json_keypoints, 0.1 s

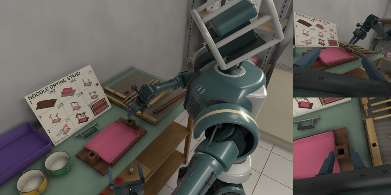R 433 -216 111, 47 -14 -87, -44 -90 -9, 40. L 387 146 123, 38 -92 12, -92 -39 -3, 110. Base. Camera 194 700 932, 13 -79 -60, -99 -16 -1
{"right": {"points": [376.6, -198.6, 215.6, 446.1, -189.1, 113.7, 419.8, -243.0, 108.5]}, "left": {"points": [341.5, 255.9, 108.1, 327.4, 120.7, 120.8, 447.2, 171.2, 125.1]}, "base": [0.0, 0.0, 0.000]}

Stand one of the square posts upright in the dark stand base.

{"right": {"points": [407.9, -255.5, 225.9, 477.5, -244.2, 124.2, 451.3, -298.0, 118.1]}, "left": {"points": [341.6, 255.9, 108.4, 327.5, 120.8, 120.9, 447.3, 171.2, 125.2]}, "base": [-0.1, 0.0, 0.000]}
